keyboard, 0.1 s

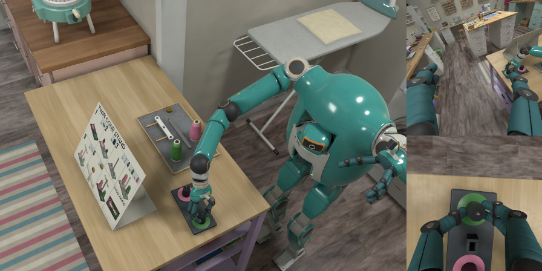R 95 1361 780, 10 92 -37, -82 -13 -56, 24, tips 0 -20 144, 12 20 146, -12 22 146. L 501 894 647, -87 38 -32, -23 28 93, 126, tips 0 75 145, 12 -74 147, -12 -74 147. Base. Camera 2207, 6 75 66, 100 -7 0

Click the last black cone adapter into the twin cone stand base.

R> f1 x15 middle 0 -1 -1
